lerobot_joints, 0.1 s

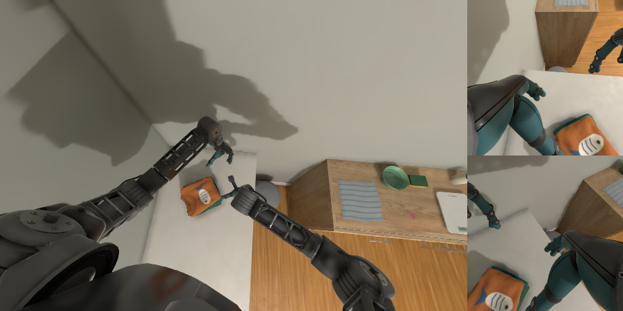R joints 37 17 -89 98 25 -76 129, 320 85 241, -26 50 -83, 71 -48 -51, 96, tips 15 -12 123, 24 106 124, 6 106 125, -10 40 66. L joints 9 18 -16 88 34 -91 -14, 412 213 243, -57 9 -82, -67 53 52, 96, tips 15 12 123, 24 -105 124, 6 -106 125, -10 -40 66. Torso joints 700. Base. Camera 209 26 1038, 32 17 -93, 47 -88 0
{"right_j1.pos": 37.0, "right_j2.pos": 17.3, "right_j3.pos": -89.5, "right_j4.pos": 98.3, "right_j5.pos": 25.0, "right_j6.pos": -75.6, "right_j7.pos": 129.5, "right_grip.pos": 100, "right_thumb_x.pos": 15.2, "right_thumb_y.pos": -12.4, "right_thumb_z.pos": 122.7, "right_index_x.pos": 24.0, "right_index_y.pos": 105.8, "right_index_z.pos": 123.9, "right_middle_x.pos": 6.3, "right_middle_y.pos": 106.2, "right_middle_z.pos": 125.3, "right_ring_x.pos": -10.0, "right_ring_y.pos": 40.2, "right_ring_z.pos": 66.1, "left_j1.pos": 8.8, "left_j2.pos": 18.0, "left_j3.pos": -15.7, "left_j4.pos": 88.1, "left_j5.pos": 34.3, "left_j6.pos": -91.3, "left_j7.pos": -14.2, "left_grip.pos": 100, "left_thumb_x.pos": 14.9, "left_thumb_y.pos": 12.3, "left_thumb_z.pos": 122.8, "left_index_x.pos": 24.0, "left_index_y.pos": -105.4, "left_index_z.pos": 124.2, "left_middle_x.pos": 5.9, "left_middle_y.pos": -106.3, "left_middle_z.pos": 125.2, "left_ring_x.pos": -9.7, "left_ring_y.pos": -40.0, "left_ring_z.pos": 66.0, "t1.pos": 699.9, "forward.pos": 0.0, "left.pos": 0.0, "turn_left.pos": 0.0}

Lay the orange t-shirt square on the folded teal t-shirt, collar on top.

{"done": true}
